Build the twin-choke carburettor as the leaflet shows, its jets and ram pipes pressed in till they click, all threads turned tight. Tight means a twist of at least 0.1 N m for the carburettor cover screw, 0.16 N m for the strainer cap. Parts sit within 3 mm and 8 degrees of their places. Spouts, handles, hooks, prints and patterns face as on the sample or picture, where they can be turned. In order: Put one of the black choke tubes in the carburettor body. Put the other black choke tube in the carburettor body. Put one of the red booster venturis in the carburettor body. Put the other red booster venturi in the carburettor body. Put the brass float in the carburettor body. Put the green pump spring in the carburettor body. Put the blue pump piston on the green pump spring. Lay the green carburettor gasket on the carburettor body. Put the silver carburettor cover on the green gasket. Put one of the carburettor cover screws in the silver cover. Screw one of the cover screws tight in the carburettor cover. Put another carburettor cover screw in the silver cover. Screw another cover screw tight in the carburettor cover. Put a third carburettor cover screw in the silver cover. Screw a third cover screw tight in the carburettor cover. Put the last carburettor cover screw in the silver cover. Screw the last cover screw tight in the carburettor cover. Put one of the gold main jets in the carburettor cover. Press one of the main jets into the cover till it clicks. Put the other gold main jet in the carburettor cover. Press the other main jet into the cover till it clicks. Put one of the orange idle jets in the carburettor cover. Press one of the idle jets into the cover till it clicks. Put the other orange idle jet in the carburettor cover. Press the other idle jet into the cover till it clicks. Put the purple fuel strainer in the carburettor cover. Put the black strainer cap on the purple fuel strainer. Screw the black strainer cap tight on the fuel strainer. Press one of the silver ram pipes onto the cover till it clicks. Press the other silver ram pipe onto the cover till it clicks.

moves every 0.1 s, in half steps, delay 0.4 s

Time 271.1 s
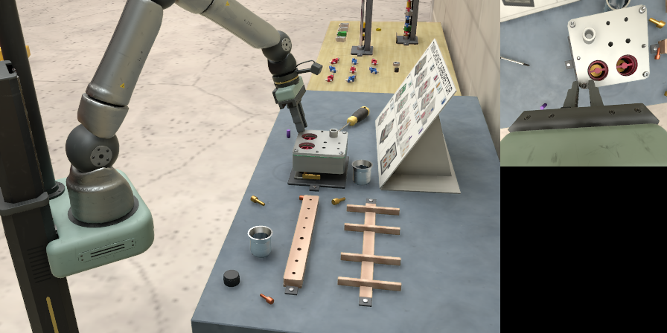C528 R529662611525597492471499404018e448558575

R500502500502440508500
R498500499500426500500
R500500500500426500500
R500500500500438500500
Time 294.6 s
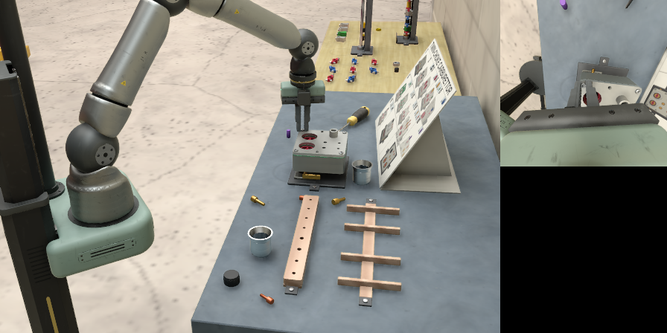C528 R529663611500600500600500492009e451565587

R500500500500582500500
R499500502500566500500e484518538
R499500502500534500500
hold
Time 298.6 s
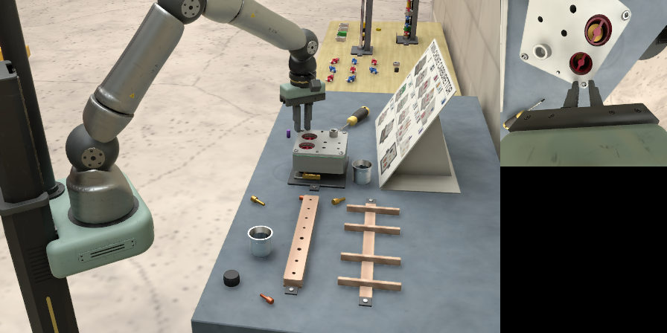C528 R529663611500600500411500454018e462564565

R500502500500392500500
R500500500500390500500
R500500500500402500500
R500500500500428500500e518514474
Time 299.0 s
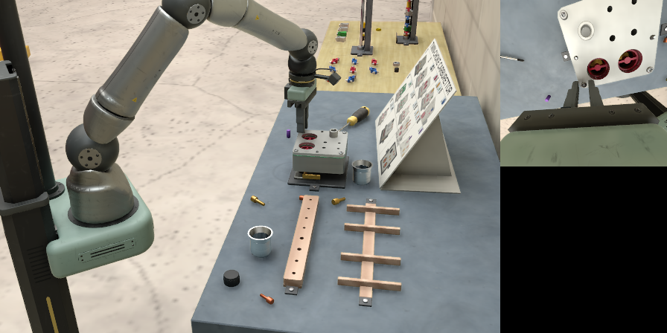C528 R529663611500600500474500403018e465566559

R500500500500456500500e518514474
R501500498500480500500
hold
R499500502
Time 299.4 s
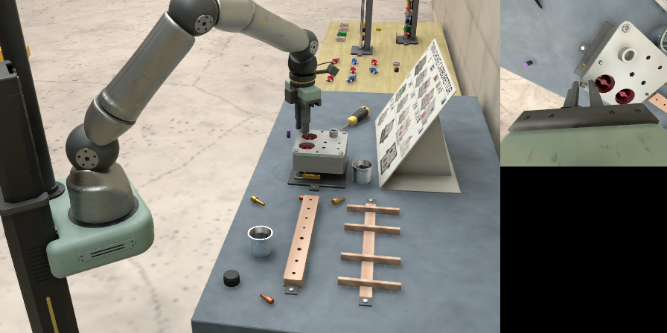C528 R529663611500600500551500414018e469568554

R500500500500502500482
R500500500
hold
hold
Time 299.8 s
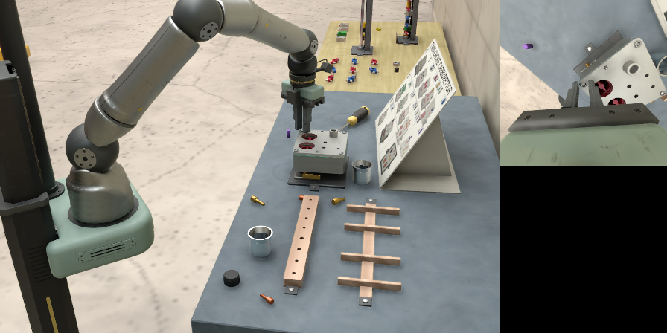C528 R529663611500600500568500427018e471570550

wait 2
R499502502500544500500
R499502502500588500500
R499502502500604500500
R499502502500604500500
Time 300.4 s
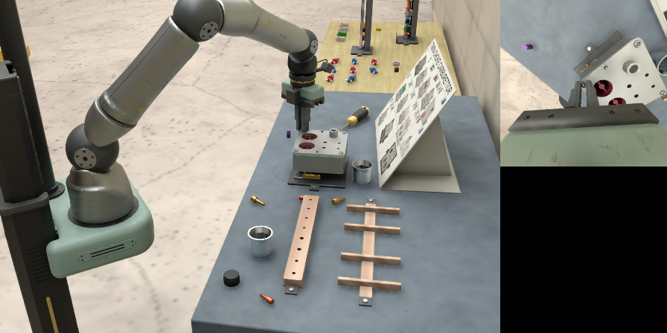C528 R529663611500600500567500426009e471570550

R499502502500604500500
R499500502502604501500
R499500502502606501500
R499500502500606500500
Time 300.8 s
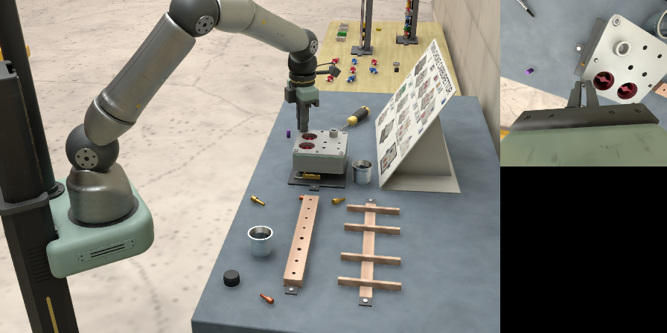C528 R529663611500600500521500402008e468568554

R499500502500604500500
R499500502500604500500
R499500502500604500500
R499500502500604500500
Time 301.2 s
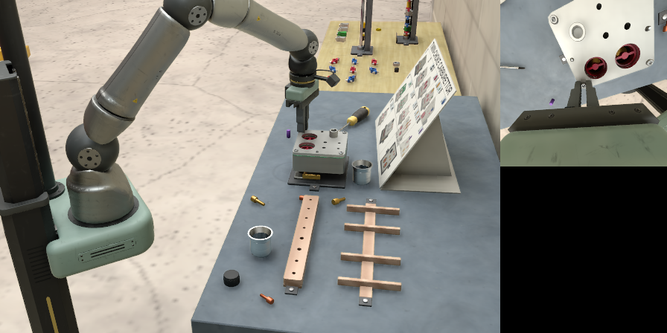C528 R529663611500600500444500417008e465566560

R501500503500606500500
R501500503500606500500
R501500503500604500500
R501500503500604500500
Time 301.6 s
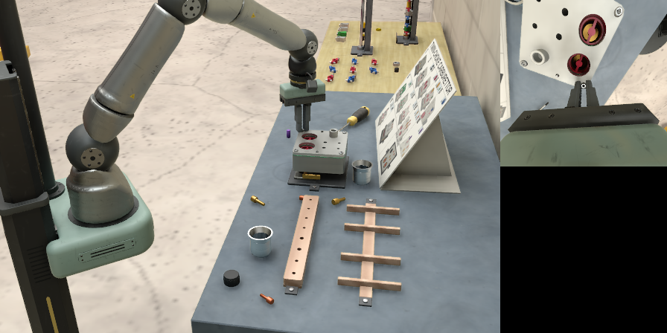C528 R529663611500600500402500482008e462564565

R501500503501604498500
R501500503501604498500
R501500503500604500500
R501500503500604500500
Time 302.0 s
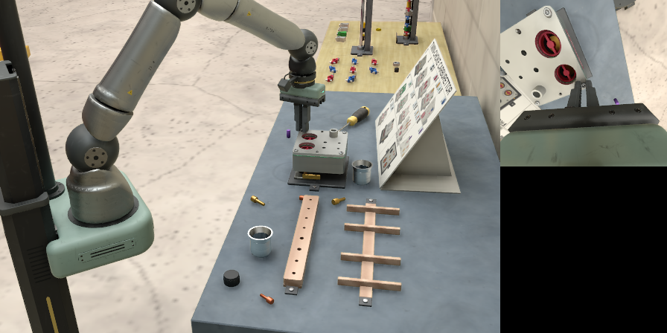C528 R529663611500600500419500559008e459564570

R502500501501606498500
R502500501501606498500
R502500501500604500500
R502500501500604500500
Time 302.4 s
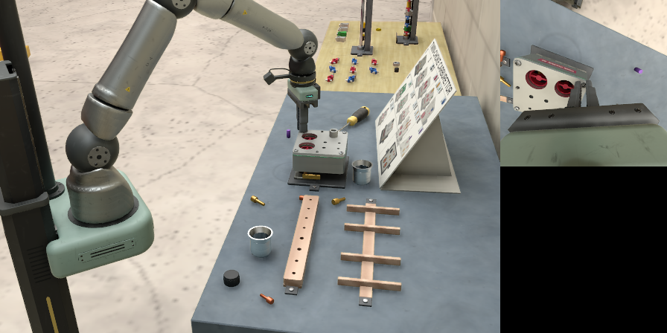C528 R529663611500600500485500599008e456564575

R502500501500604500500
R500500500500604500500
R500500500501606498500
R500500500500606500500
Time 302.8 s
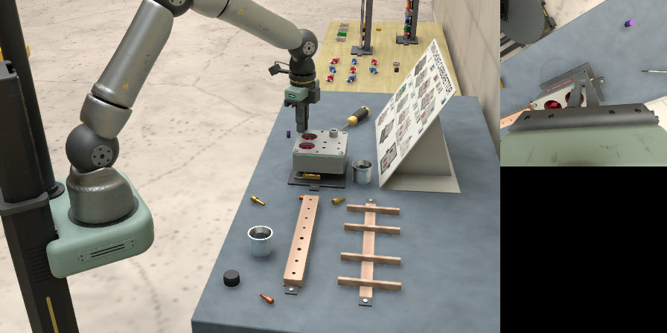C528 R529663611500600500561500579008e454564580

R500500500500606500500
R500500500500606500500
R500500500500606500500
R500500500500604500500
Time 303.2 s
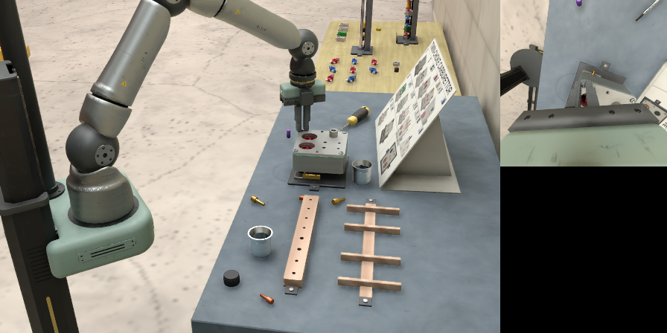C528 R529663611500600500599500512009e451565586

R498500499500598500500
R498502499499592502500e486516534
R499500502499566502500e486520539
R501500503500528500500
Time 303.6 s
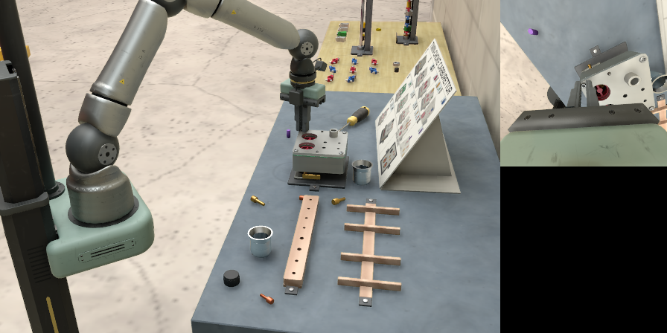C528 R529663611500600501578500437009e449566591

hold
hold
R499500502500500500510
R499500502500500500509
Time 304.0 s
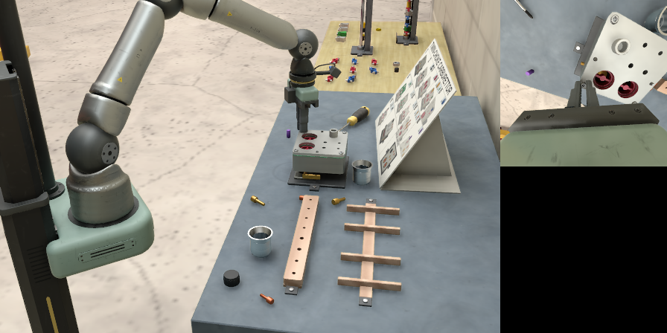C528 R529663611500600500524500403009e446570598

hold
R501500498
hold
hold
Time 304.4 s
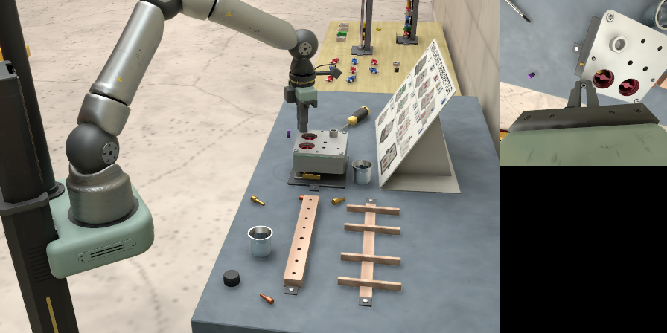C528 R529663611500600500521500402015e446570599

R500498500
R500488500
R501474498501498498500e488492499
R506464485506494492500e476484496
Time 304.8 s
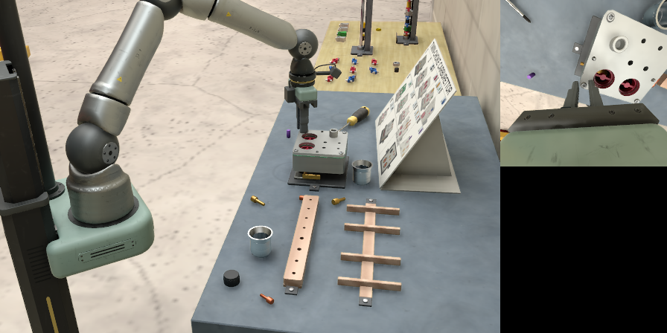C528 R529663611500600500521500402018e446570599

R512464467511490483510e474472478
R518478437515488481500e483462454
R523494416516486480500e497460437
R527502407515486478500
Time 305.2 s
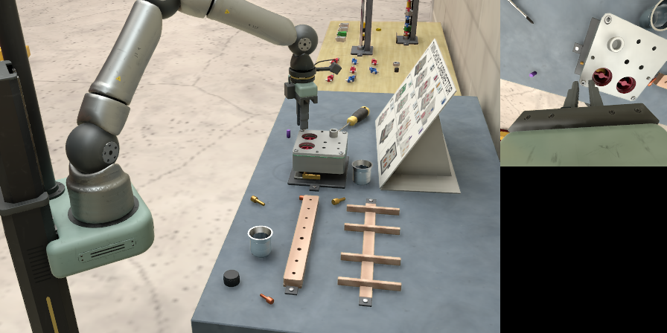C528 R529659611501600501523501403018e445569599

R527502407514486476500
R527500407512486475500
R525500406511486476500
R524502408511486476500
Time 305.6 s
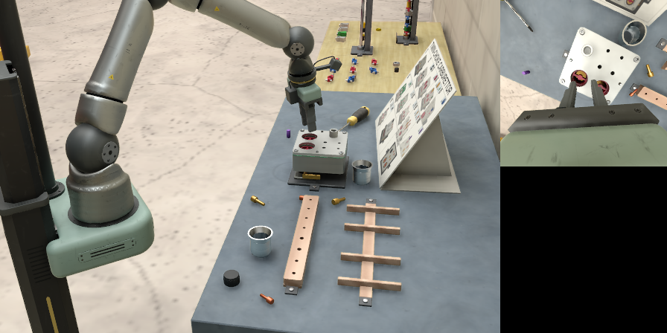C528 R533655596515598513533507406028e441562590

R525502406512486475500
R524502408511486473500
R524510415511486473500
R518534437512484472500
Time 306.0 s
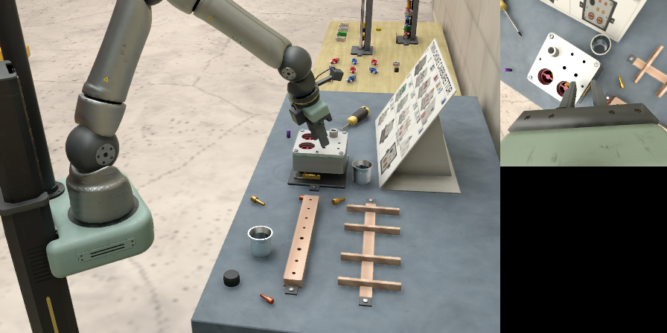C528 R539655575531592524544509411028e443556574

R514558461510486471500
R510570482508490474500e558532482
R505568496506492480500
R502552501503494488500
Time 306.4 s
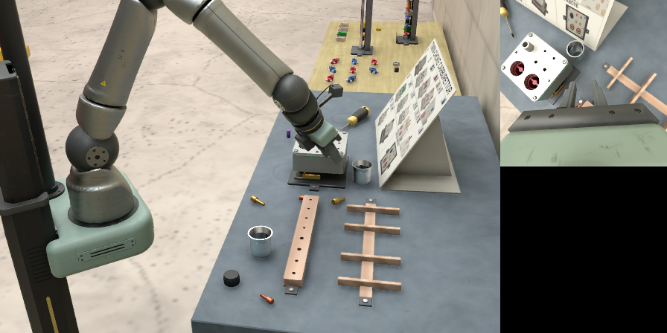C528 R544657556546581536554506416028e448555560

R500532500
R500516500499500497500
hold
hold
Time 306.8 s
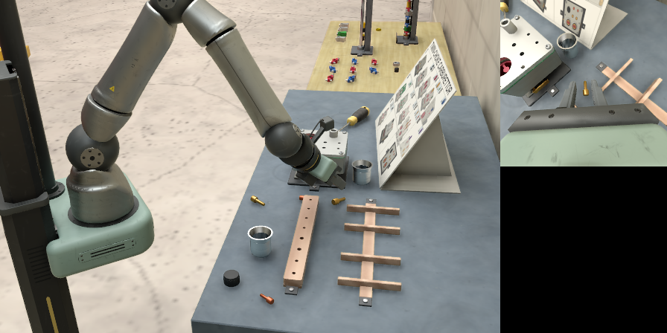C528 R545672552556571544561501421028e460561555

hold
R500512500
R500522500
R501524498
